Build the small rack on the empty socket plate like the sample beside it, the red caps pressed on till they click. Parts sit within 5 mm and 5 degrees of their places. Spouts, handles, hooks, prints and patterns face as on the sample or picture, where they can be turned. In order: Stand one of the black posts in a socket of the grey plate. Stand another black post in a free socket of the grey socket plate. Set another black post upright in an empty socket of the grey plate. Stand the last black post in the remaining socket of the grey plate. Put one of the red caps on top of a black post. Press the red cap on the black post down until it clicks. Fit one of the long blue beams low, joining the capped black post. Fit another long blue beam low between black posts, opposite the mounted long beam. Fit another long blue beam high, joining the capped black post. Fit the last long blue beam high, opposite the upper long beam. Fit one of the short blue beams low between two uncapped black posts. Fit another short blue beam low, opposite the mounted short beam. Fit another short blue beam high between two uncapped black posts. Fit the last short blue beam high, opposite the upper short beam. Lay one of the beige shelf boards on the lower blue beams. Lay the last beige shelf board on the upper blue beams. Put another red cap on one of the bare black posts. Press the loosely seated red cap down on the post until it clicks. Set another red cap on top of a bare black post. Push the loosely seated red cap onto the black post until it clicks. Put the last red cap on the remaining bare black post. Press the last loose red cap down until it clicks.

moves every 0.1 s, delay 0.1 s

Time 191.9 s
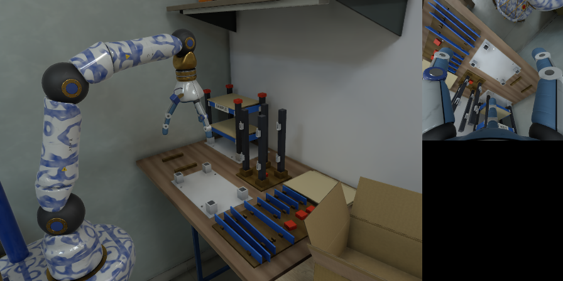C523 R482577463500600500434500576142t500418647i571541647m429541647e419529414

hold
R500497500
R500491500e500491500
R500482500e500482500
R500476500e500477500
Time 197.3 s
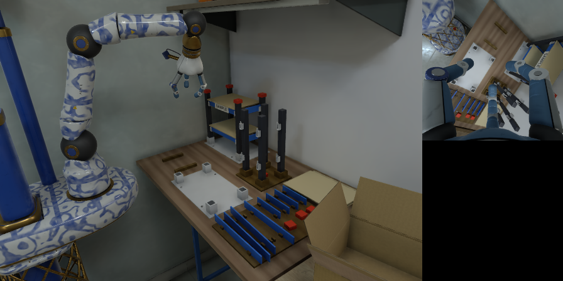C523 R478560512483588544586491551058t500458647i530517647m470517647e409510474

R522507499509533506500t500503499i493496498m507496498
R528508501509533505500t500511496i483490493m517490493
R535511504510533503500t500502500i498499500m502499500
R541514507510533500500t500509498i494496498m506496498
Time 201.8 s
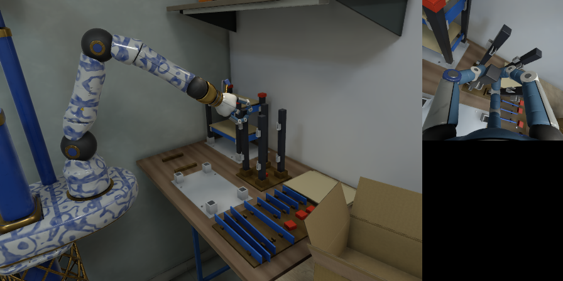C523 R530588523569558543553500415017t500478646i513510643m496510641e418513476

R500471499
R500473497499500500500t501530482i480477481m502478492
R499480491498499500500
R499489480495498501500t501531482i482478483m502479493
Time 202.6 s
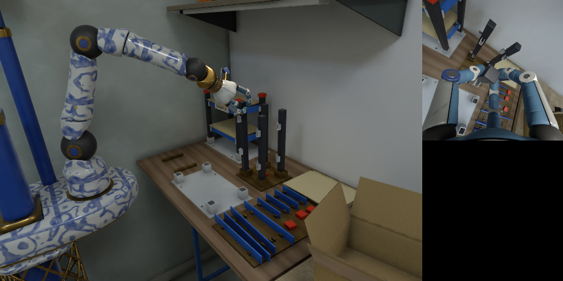C523 R527578505564568537558489419016t500476646i511509643m493507642e411511476

R495503460489497504500
R496502472492498502500t501533481i486476484m499479494
R497502483495499501500
R498501492498499501500t501533481i488475484m500481494
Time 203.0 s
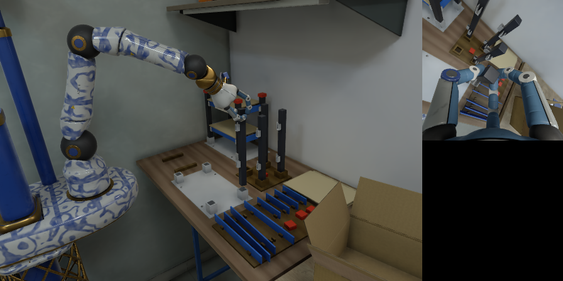C523 R525579492560574530561482423016t500475646i510509643m492507642e410510474

R500500498499500501500
hold
hold
hold
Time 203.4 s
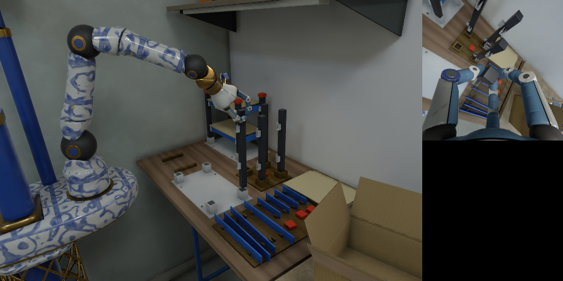C523 R525580492560575530561481423016t500475646i510509643m492507642e410511474

R501499502496498501500
R502498504493497501500t501534480i488475485m500481494
R503499505491496501500
R503499504491497501500
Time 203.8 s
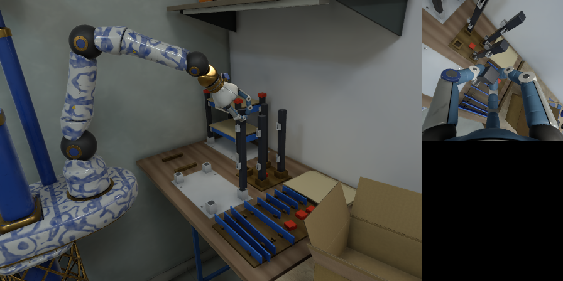C523 R526580493557578526565476428016t500475646i510509643m491507642e412511476

R502500503494498501500
hold
hold
hold
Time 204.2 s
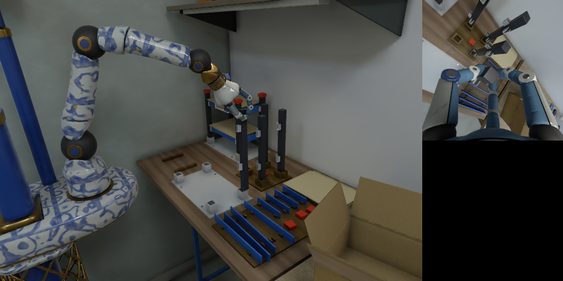C523 R526580493556580522566473430016t500475646i510509643m491506642e413511477

hold
R498502501500498500500
R496505502501496501500t501534479i489476486m500481494
R497506502
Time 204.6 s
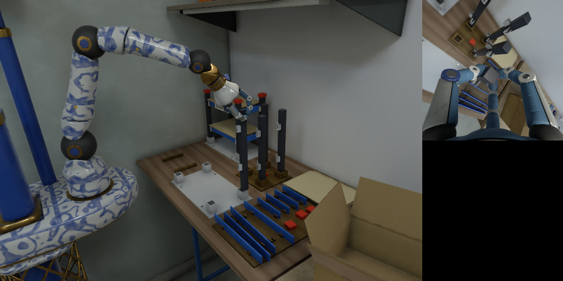C523 R525581494555580525569474432017t500475646i510509643m491506642e413511476

R499507501
hold
hold
hold
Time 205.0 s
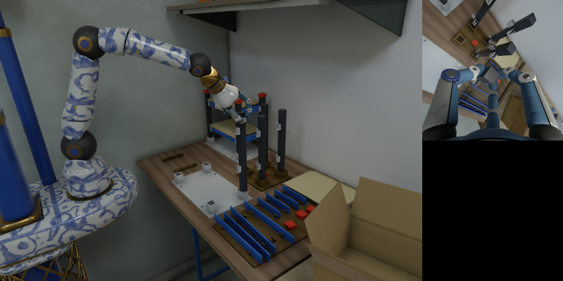C523 R525583494555580525569474432017t500476646i510509643m491506642e413511476

R500501500
hold
R500500502
R501499504
R502500509
R503501513
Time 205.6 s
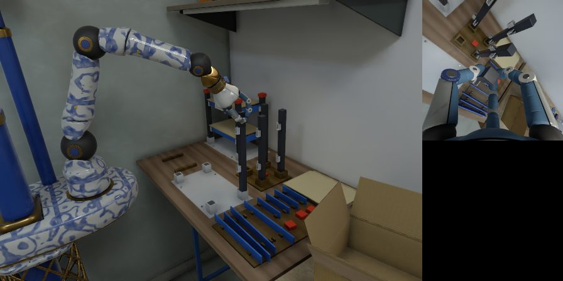C523 R526583496555580525569474432017t500475646i510509643m491506642e414512477

R503502515
R503502514
R502501511
R501500505501499499500
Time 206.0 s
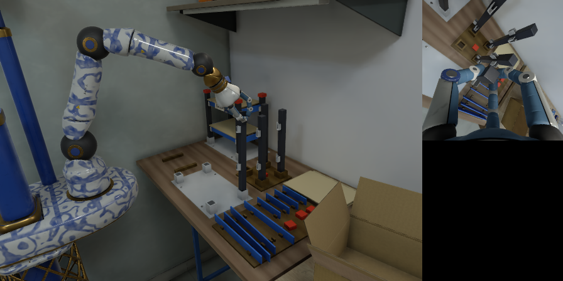C523 R527584502555580525569474432017t500475646i510509643m491507642e415512479

R499499494504499499500
R497498483507500499500
R496498474509500499500
R495500472510500499500
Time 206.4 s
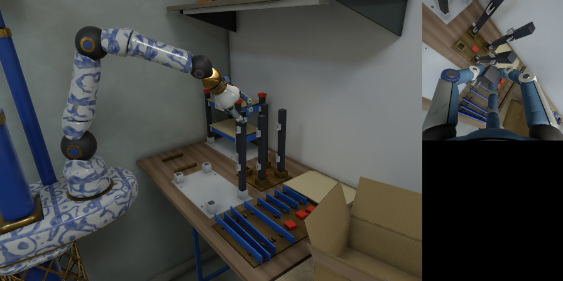C523 R526583496556577532569478431017t500475646i510509643m491507642e414512475

R497501481
R499501493
hold
hold
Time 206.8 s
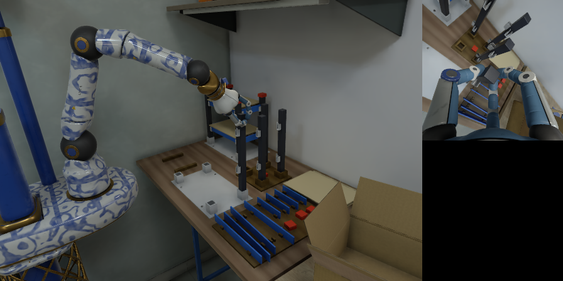C523 R525583492556574536569482430017t500476646i510509643m491507642e413512473

R499502495504500500500
R498502490508501499500
R498504483512501499500
R497506481514501499500
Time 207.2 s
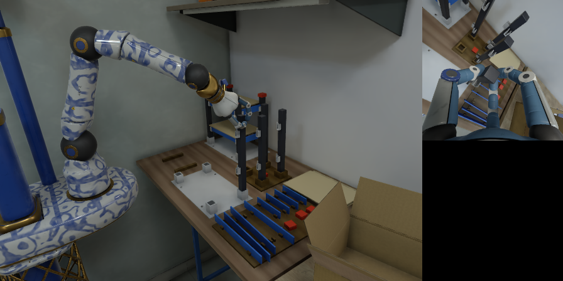C523 R524584488557570543568488428017t500476646i511508643m491507642e414512470

R498511484511501499500
R498515489507500499500
R498515494
R499511496
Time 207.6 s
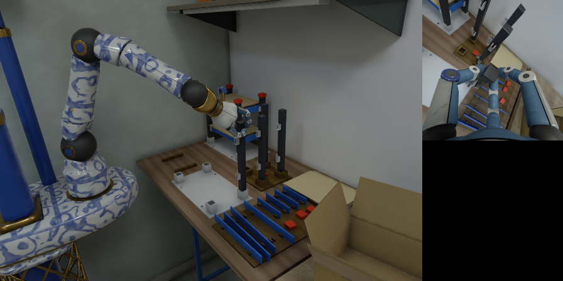C523 R524590483559564550568495427017t500475646i511508643m492507642e417513466

R499506499
hold
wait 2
Rt500519491i492489493m500491498
Rt500499500i499500500m501500500
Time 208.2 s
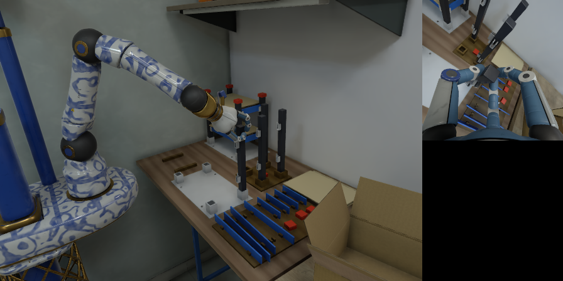C523 R523591482559564550568495427017t500475646i512508644m492507642e417513466

R501500499i501500500m499500500
Rt500499500i501500500m498501500
Rt500499500i502500500m496501501
Rt500498500i502500500m496501501
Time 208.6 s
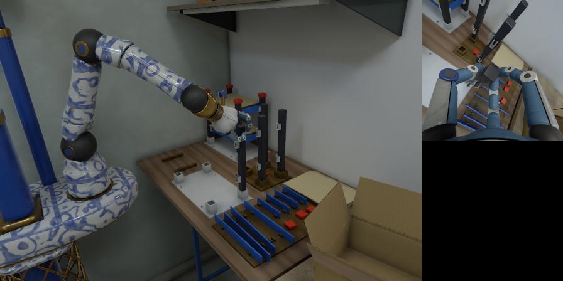C523 R524591482559564550568495427022t500472646i513510644m491508642e417513466

Rt500493500i512505501m488506503
Rt500493500i513506502m486507503
Rt500496500m487506503
Rt500501500
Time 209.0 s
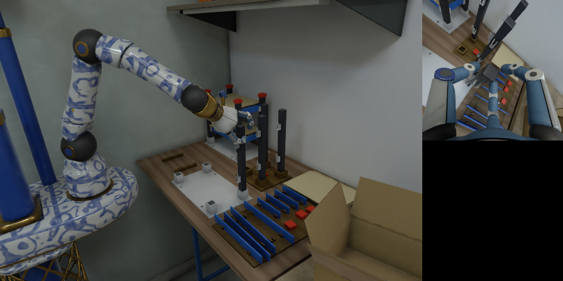C523 R524591482559564550568495427046t500465647i526515646m476515645e417513466

Rt500503500m496502501
Rm498501501
Rm498500501
R500499499
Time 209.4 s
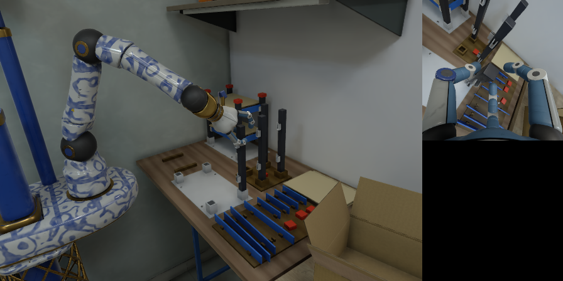C523 R524591482559564550568495427047t500468647i526516646m473516647e417513466

R499498498i501500501
R497495496
R493488493
R488479489
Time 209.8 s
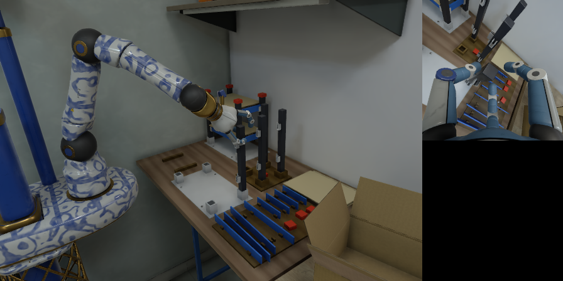C523 R522588481559564550568495427048t500468647i527516647m473516647e415513466

R488474488500502500500
R492472489500505500500
R504471493500511500500
R518468497501519500500
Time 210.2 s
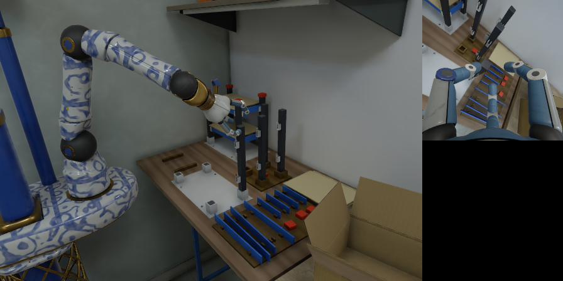C523 R521575476564564543559495419048t500468647i527516647m472515647e407510468

R527468502501526499500
R529470507501529499500
R524476513501529498500
R517486519500526498500
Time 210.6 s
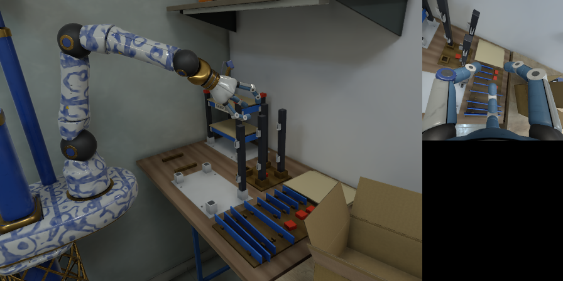C523 R531565477575563519527497404048t500468647i527516647m472515647e405509473

R511494524500523498500
R508499527500522498500e504502526
R506503531500522498500
R504506534500522497500
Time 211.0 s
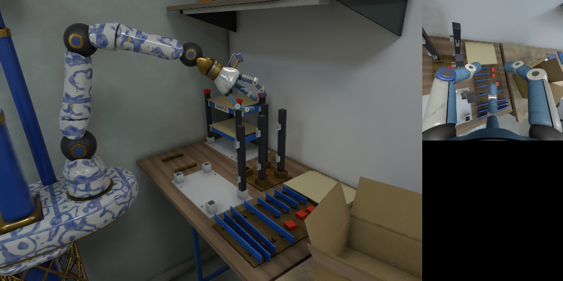C523 R535565487578562494495498400048t500468647i527516647m472515647e407510482

R503510536499524497500
R502514542499529497500
R501518546499533497500e522532571
R501522543499534497500e527543570
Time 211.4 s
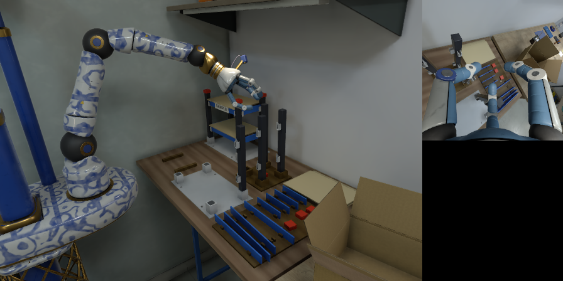C523 R536570502572560464456498410048t500468647i527516647m472515647e414518505

R501524534500533498500e531552562
R502525520500532498500e534559553
R502523511499527498500e531558542
R501517504499519499500e523545526
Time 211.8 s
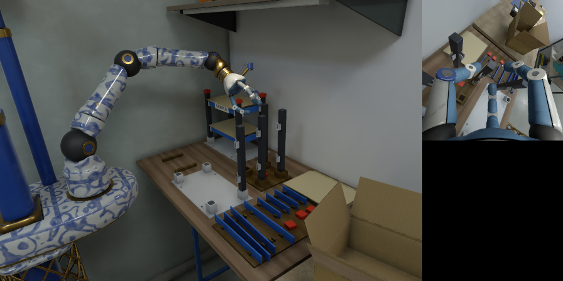C523 R536581512548557434419500441048t500468647i527516647m472515647e428541527

R501509499500511499500e514527513
R500503498e506512505
R500501499
hold
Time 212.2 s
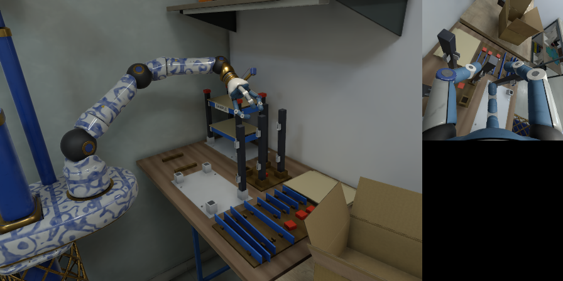C523 R536582512544557431415501447048t500468647i527516647m472515647e431548531

hold
hold
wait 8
R502504496
R505509491
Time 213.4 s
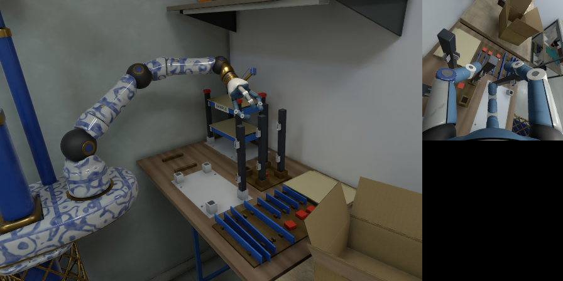C523 R537583510544557431415501447048t500468647i527516647m472515647e431548530

R509515485500500501500
R511518482e505509502
R510516484e503511505
R506511489501499500500e501509506
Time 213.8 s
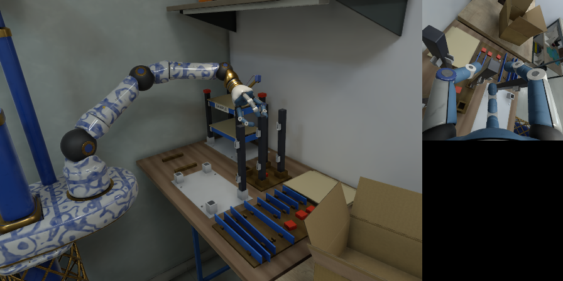C523 R540590504543558431415500447048t500468647i527516647m472515647e434551531

R503506494
R501502498
hold
Rt500503500i497498500m503499500
Rt500508500i492495500m508496500
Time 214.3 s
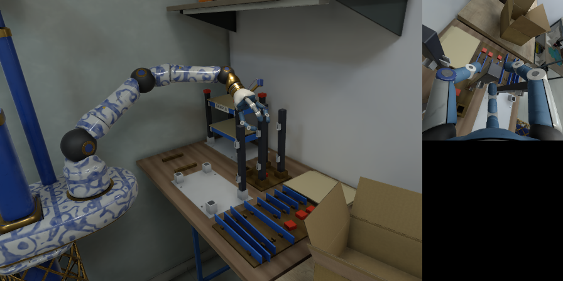C523 R541591503544558432416500446047t500468647i527516647m473515647e434552532

Rt500512500i489494500m511494500
Rt500503499i495497498m505497498
Rt500512495i484491492m516491492
Rt500522488i473484482m527484482
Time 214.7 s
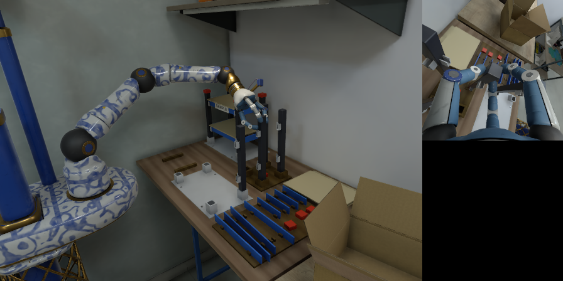C523 R541591503544558432416500446027t500477646i518511645m483510645e434552532

Rt500529484i469481477m530482478
Rt500529484i473481479m522483483
Rt500529483i476480480m512482488
Rm507481491
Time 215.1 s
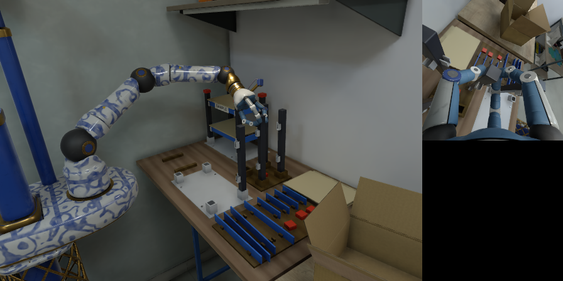C523 R541591503544558432416500446016t500478645i512510644m497510640e434552532

Ri477479480m506481491
R500499500
R500493500t500528484i478478480m505480491
R500486500m504479492
R499475499
R498470500500498500500i479478481m503479493
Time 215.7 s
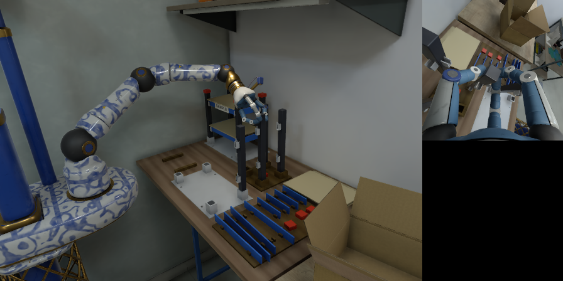C523 R541586503544559432416500446016t500478645i512510643m497510640e434551530

R495475500500490499500
R491484501500482499500t501529483i480478482m502479493
R486491502499474500500i482478482
R485496501499468500500i483478483m502479493
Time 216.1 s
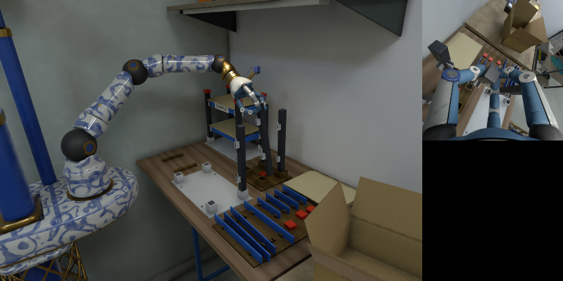C523 R539578503556558441427501432016t500476646i510509643m495508641e421538529

R484499501500465500500
R484500501501465500500t501531482i484477483m500479494
R485501502500465501500
R487501502500467501500
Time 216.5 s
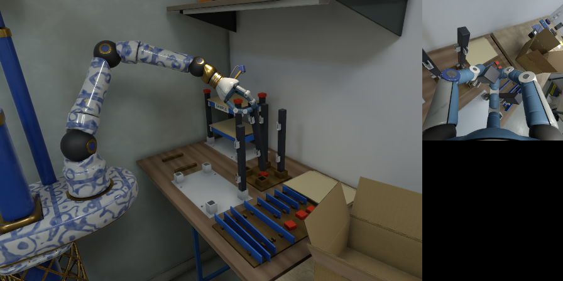C523 R533578505578558475470500405016t500476646i510509643m494508642e405519512

R490500501501475500500t501531482i486477484m499479494
R494499501501483500500
R495500502500488501500t501532481i487476484m498479494
R496500500500489501500
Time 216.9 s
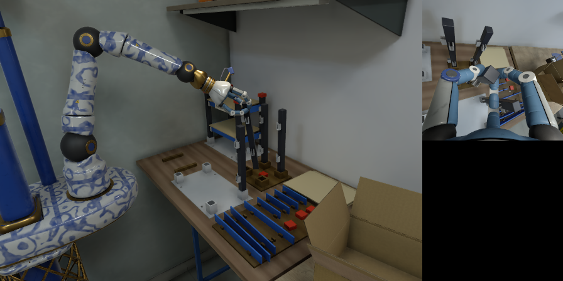C523 R529579507581558504505500400016t500476646i510509643m493507642e404511494

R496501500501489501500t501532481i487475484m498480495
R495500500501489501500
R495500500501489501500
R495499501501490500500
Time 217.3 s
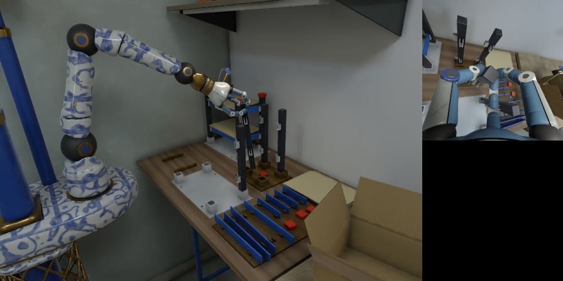C523 R527579508580558515519500402016t500475646i510508643m493507642e405510481

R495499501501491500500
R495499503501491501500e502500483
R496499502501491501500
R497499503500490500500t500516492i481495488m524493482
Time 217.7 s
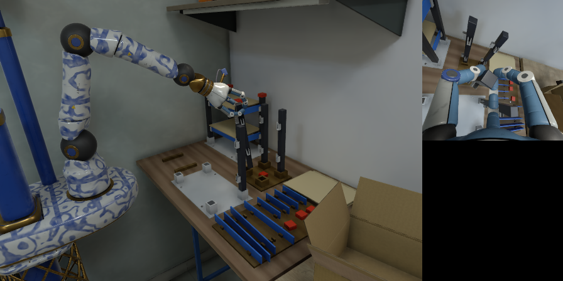C523 R525578508577558525531500405004t500489640i506497638m489495641e405509473

R497499501500490500500t500515493i482496489m525499485
R497499501501492500500t500490507i511511509m494515507
R498499501501495500500t500490506m491509506
Ri512507507m492508505
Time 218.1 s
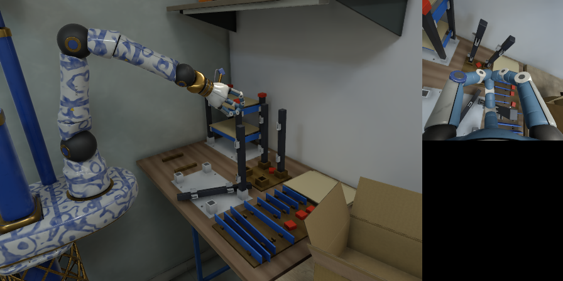C523 R524578509574558535543500410011t500484645i510506644m488504644e406510468

Rm496505502
hold
R498502499499498500500t500495500i505503500m496505500
R495505498498493501500t500490500i509505500m491506500
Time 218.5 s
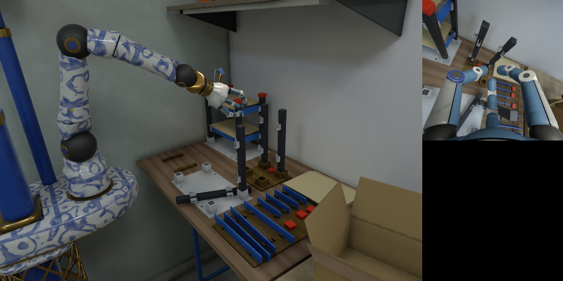C523 R523579509573558536544500410023t500480647i516510647m483509646e406510467

R491510495495486502500t500489500i510506500m490506500
R486517492492478503500
R481522490490471504500i504502500
R479525489490468505500
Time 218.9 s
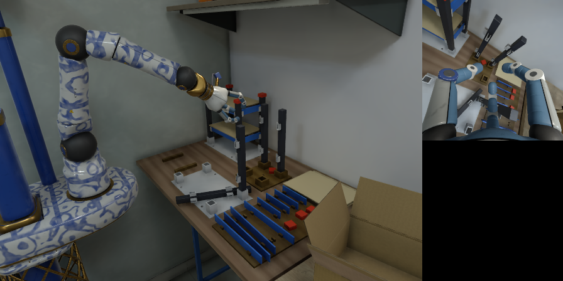C523 R518584508561564546564494423044t500470647i526515647m474515646e409511461

R479527489489467505500
R478527490489467504500
R478527490488467503500
R478527490488466502500
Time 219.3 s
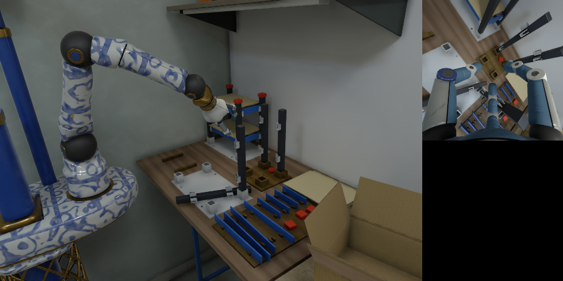C523 R508595504532575558592490463045t500469647i526515647m473515646e417516452

R478528491488466502500
R478528492489467501500
R477527492489467499500
R477526491489467497500e514510496
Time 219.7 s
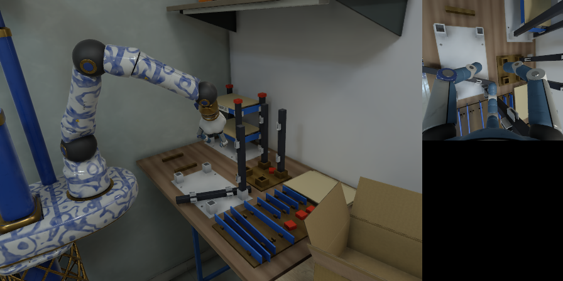C523 R498607500503585553599488512045t500469647i527515647m473515646e425521448

R477526492489467496500e511507498
R477526492489468495500e509504502
R477526493489468494500e505501504
R476526493490468493500
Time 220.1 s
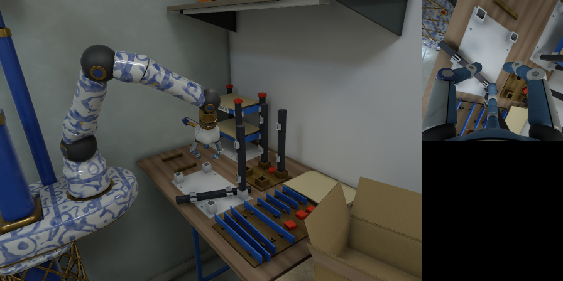C523 R488619496487592536580488558045t500469647i527515647m473515646e429523448

R476526492490467492500
R476526492491467490500
R476525493492468490500
R476525493493468490500
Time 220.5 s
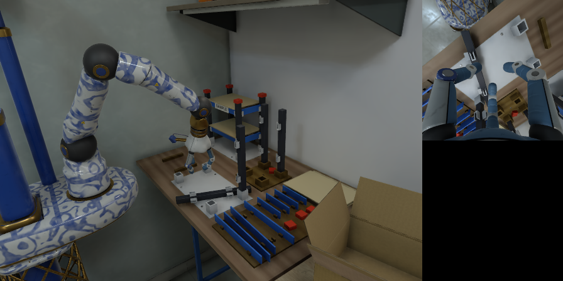C523 R477630492487598517542490590045t500469647i527515647m473515646e428522451

R476525493493468490500
R477524493494470490500
R480519494495475492500
R486513496497482494500
